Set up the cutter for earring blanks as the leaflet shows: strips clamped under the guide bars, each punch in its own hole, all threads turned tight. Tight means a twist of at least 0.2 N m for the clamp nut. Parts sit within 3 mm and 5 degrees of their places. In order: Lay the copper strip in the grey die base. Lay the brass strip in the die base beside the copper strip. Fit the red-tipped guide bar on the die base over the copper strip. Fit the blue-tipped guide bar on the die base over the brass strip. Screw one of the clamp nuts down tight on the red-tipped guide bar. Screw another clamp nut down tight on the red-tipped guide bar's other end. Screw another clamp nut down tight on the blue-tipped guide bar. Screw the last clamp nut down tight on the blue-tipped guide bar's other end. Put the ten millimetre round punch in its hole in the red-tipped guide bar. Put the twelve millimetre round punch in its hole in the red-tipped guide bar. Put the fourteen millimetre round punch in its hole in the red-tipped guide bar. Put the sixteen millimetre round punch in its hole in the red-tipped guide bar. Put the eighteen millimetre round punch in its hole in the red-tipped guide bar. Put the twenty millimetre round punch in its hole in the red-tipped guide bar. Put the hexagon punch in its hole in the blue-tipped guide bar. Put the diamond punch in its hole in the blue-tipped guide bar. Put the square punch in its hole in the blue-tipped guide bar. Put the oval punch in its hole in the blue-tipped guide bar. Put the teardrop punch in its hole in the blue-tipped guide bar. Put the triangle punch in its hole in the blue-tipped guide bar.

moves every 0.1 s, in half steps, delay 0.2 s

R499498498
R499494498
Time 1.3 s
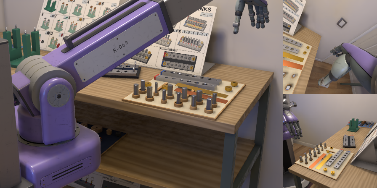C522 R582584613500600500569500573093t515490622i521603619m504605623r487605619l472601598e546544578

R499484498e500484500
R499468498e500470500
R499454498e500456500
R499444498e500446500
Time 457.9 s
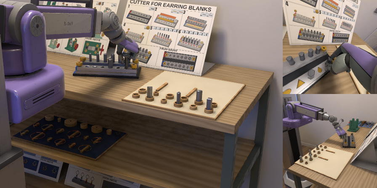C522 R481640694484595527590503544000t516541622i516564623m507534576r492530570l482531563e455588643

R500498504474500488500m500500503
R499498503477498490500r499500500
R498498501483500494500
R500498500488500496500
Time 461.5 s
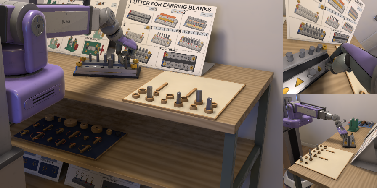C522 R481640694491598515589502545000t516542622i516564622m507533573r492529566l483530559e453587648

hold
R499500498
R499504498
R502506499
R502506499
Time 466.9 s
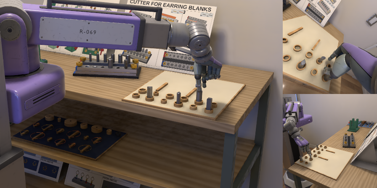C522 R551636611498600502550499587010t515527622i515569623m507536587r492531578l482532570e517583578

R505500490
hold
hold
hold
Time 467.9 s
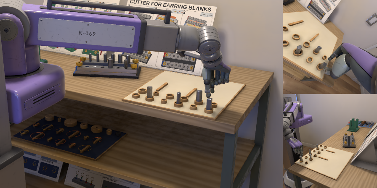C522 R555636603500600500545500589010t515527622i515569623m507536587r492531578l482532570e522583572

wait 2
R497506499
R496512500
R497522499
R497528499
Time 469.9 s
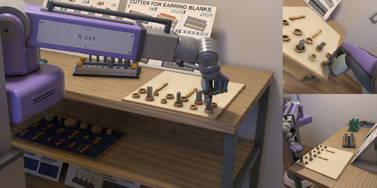C522 R555645603500600500545500589001t515533622i516562622m507536587r492531578l482532570e522590572

Rt500502499i500497500
Rt501506497i501493499m500499497r500499497l501500498
Rt501507497i501493499m500498496r500499496l501499496
Rt501509497i501492498m500498496r500499496
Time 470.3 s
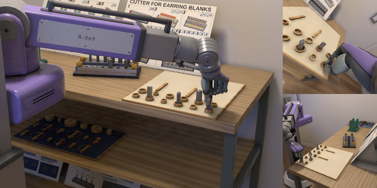C522 R555645603500600500545500589000t515536623i516563622m507536587r492531578l482532570e522590572

Rm500498496r500499496l501499496
Rm500498496r500499496l501499496
R498496501m500499496r500499496
R498492501m500499496r500499496l501500497
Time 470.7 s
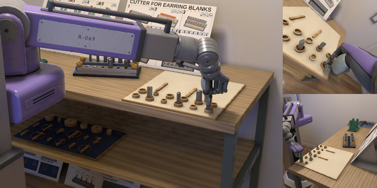C522 R555645603500600500545500589000t515537622i516562622m507534582r492530574l483531565e522590572

R500488500m500499496r500499496
R500480500m500499496r500499496l501500498
R500472500
R497468499m500500497r500500497
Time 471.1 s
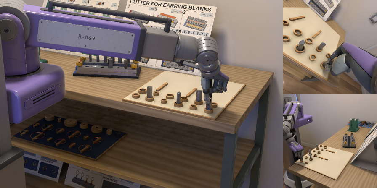C522 R555644603500600500545500589000t515537622i516562622m507533578r492529570l483531561e521589572

R497466499
R500468500
R500474500
R498486501
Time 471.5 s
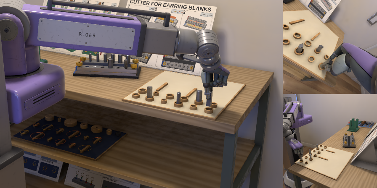C522 R555638603500600500545500589000t515537622i516562622m507533574r492528567l484530559e521584572

hold
hold
R500498500
hold
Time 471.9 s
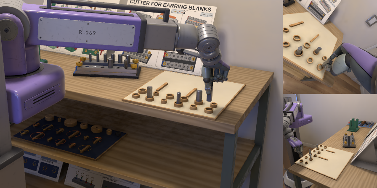C522 R555635603500600500545500589000t515537622i516562622m507533574r492528567l484530559e521582572

R500496500
R497490503
R493478509499498498500
R485458523
R475442541500496500500
R461446566500494500500
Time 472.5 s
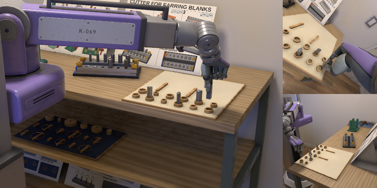C522 R554632604500600500545500589000t515537622i516562622m507533574r492528567l484530559e521580572

R447460586500492500500
R438478602500492500500
R431492607501490502500
R428498609503490501500
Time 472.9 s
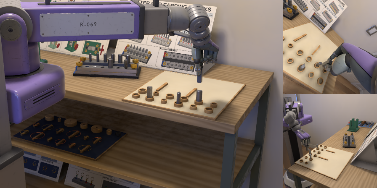C522 R546622618501600499541501591000t515537622i516562622m507533574r492528567l484530559e515572582

R424500606503490501500
R423500602502490499500
R420500599500490500500
R416498594501492502500
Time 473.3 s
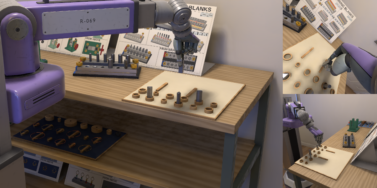C522 R531622640500600499535501594000t515537622i516562622m507533574r492528567l484530559e504571599

R412498591501492502500
R410498583503490501500
R404500581502490499500
R400500574503490501500
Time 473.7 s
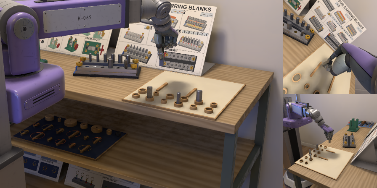C522 R514622659500600498529501596000t515537622i516562622m507533574r492528567l484530559e492571615

R398498569501490502500
R394498564501490502500
R390498561500490500500
R387500558503490501500
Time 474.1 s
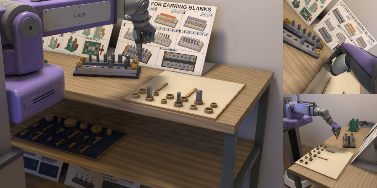C522 R494622675500600499522501598000t515537622i516562622m507533574r492528567l484530559e477571627

R386500554503490501500
R382500549501490502500
R381502547501490502500
R386514543501492502500
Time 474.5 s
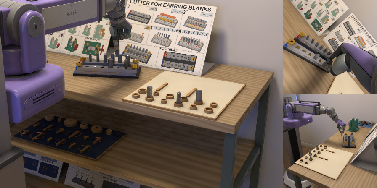C522 R471623687501600499516501599000t515537622i516562622m507533574r492528567l484530559e460571636

R395530538501492502500
R414548528501494502500
R439556521501494502500
R466546511
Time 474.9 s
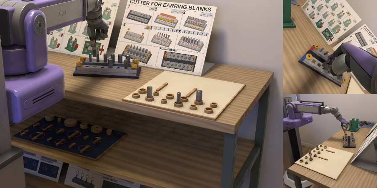C522 R448627695501600498510501600000t515537622i516562622m507533574r492528567l484530559e443574643

R484528504
R494510500
R499502498
hold
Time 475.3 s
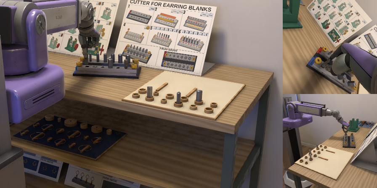C522 R441635698500600498508502600000t515537622i516562622m507533574r492528567l484530559e437581646

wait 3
R503498497
R502498495
hold
hold
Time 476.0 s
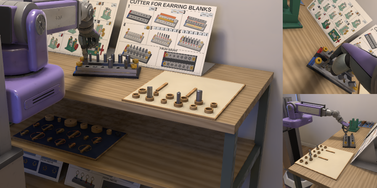C522 R441635698500600499508501600000t515537622i516562622m507533574r492528567l484530559e437582646

hold
R504498499502502499500
R504500500
R504502500502504499500
R503504501
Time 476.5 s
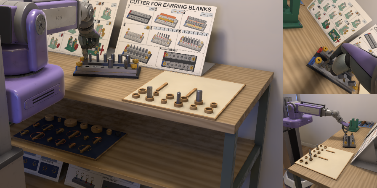C522 R442635697500600499508501600000t515537622i516562622m507533574r492528567l484530559e437582646

R502504499
R502504499
R502502499500494500500
R502502499500492500500
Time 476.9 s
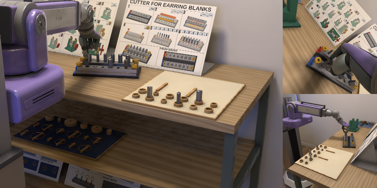C522 R442637698500600500510500599000t515537622i516562622m507533574r492528567l484530559e437583646

R501500497502504499500
R501500497502516499500
R499500498500506500500
R501500497500490500500
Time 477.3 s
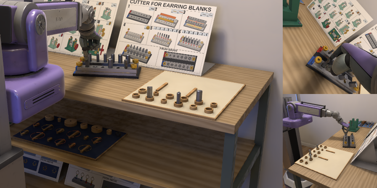C522 R442637698501600500508500600000t515537622i516562622m507533574r492528567l484530559e437583646

R501502497500492500500
R501502497500502500500
hold
hold
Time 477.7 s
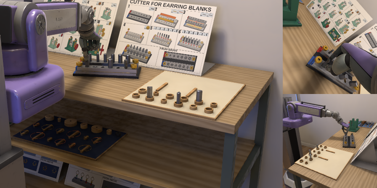C522 R442638698501600500508500600000t515537622i516562622m507533574r492528567l484530559e437584646

hold
R501502497
R501504497
R502506499
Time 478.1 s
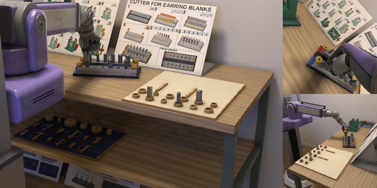C522 R442638698501600500510500599000t515537622i516562622m507533574r492528567l484530559e436584646

R502508499
R501506497
R501504497
hold
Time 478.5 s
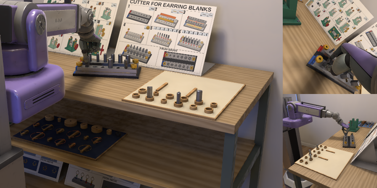C522 R442640698501600500510500599000t515537622i516562622m507533574r492528567l484530559e436585646

hold
hold
Rt501504499i500496500r500500499
Rt500501500i500499500r500500501
Rt500499500i500501500r499500500
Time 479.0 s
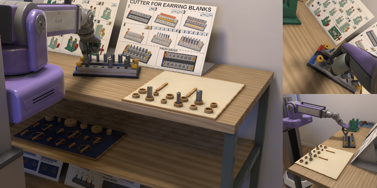C522 R442641698501600500510500599000t515537622i516562622m507533574r492528567l484530559e436586646

Rr500500499
Rt500499500i500501500r500500499
Rt500499500i500501500
Rt500498500i500502500
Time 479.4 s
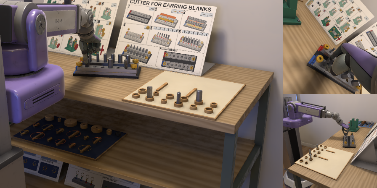C522 R442641698501600500510500599000t515535622i516563622m507532574r492528568l484530559e436586646

hold
Rt500497500i500502500m500501503r500501502l500500502
Rt500495499i499503500m500502505r499500503l499501505
Rm500502506r499500503l499500504
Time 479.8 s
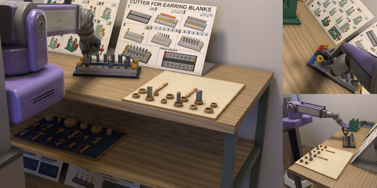C522 R442641698501600500510500599000t514534622i516565622m507532574r492528568l484530559e436586646

Rt501497500m500502506r499501503l499502508
Rm500501503r500501503
Ri500499500m500501503r500501503
Rm499501503r500501503l500501503
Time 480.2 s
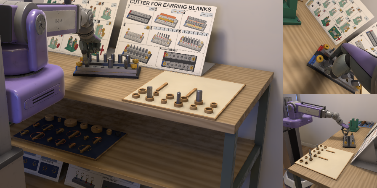C522 R442641698501600500510500599007t515529622i515568623m507535580r492529572l482531564e436586646

hold
R501494497m500501503r500501502
R499490498l501500501
R499482498m500500502l501500501
R501476497
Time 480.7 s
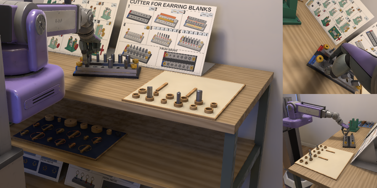C522 R442640698501600500510500599008t515528622i515567623m506536584r492531577l481532570e436586646

R501472497m500500501
R502472499
R502480499
hold
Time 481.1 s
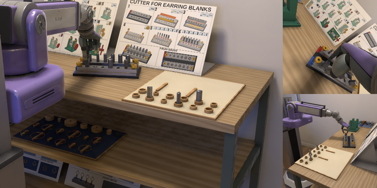C522 R442636698501600500510500599008t515528622i515567623m506536586r492531578l482532570e436583646

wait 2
Rt500499500i500502500m500500501
Rt499491502i500511501m499505508
Rt499477502i504524500m498524528
Rt500468501i507529498m497545535
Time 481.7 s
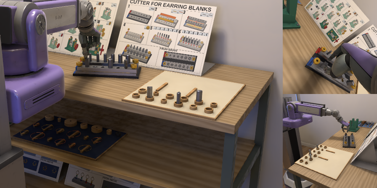C522 R442634698501600500510500599008t515528622i515567623m506536587r492531578l482532570e436581646

Rt501471498i507525496m500555525
Ri505515496m502545509
Rm502527500
hold
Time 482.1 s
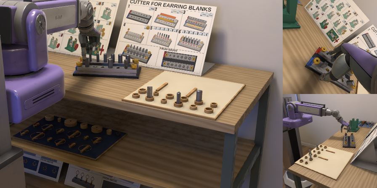C522 R442634698501600500510500599074t515498624i521597621m504578623r492531578l482532570e436581646

hold
R503488497t500503500i500497501m500495500
R511480494t500507500i500493502m500490500
R527478486t500510500i500491503m500488500
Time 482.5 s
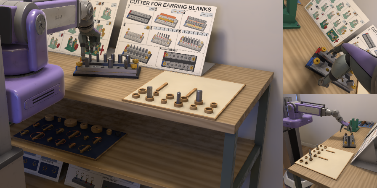C522 R442634698501600500510500599093t515490622i523604619m506605623r492531578l482532570e436581646

R547484476t500511500i500491502m500489500
R572490464t500511500i500492502m500489500
R594496454t499511500i500492501m500489500
R609500444500498500500t499510500i500491501m500489500
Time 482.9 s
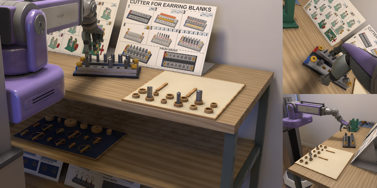C522 R447631695501600500510500599078t516500622i523595622m506592623r492531578l482532570e440578644

R617502436t500507500i500490500m501489500
R620502433t500506500i500489500m501489500
R618504434t500505500i500489500m500489500
R617506430500498500500t500506500i500489500m500495500
